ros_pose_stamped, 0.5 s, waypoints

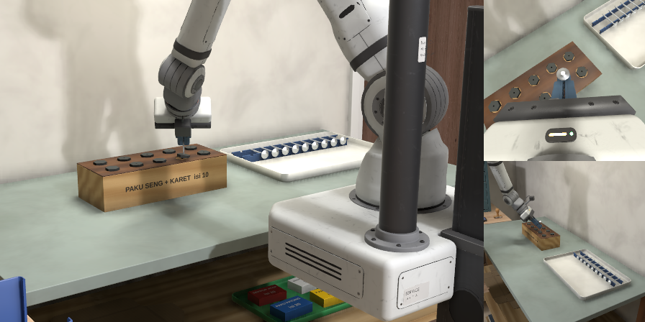R 585 91 115, 60 -37 -71, -53 -85 0, 2. Base. Camera -813 948 506, 78 -56 -26, -58 -81 0
pose: {position: {x: 0.5849, y: 0.0912, z: 0.1153}, orientation: {x: 0.888, y: -0.257, z: 0.366, w: 0.104}}
gripper: {position: 0.0022}
base: {forward: 0.0000, left: 0.0000, turn_left: 0.000}

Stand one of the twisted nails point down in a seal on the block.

pose: {position: {x: 0.5848, y: 0.0945, z: 0.1152}, orientation: {x: 0.888, y: -0.256, z: 0.366, w: 0.106}}
gripper: {position: 0.0002}
base: {forward: 0.0002, left: 0.0000, turn_left: 0.000}
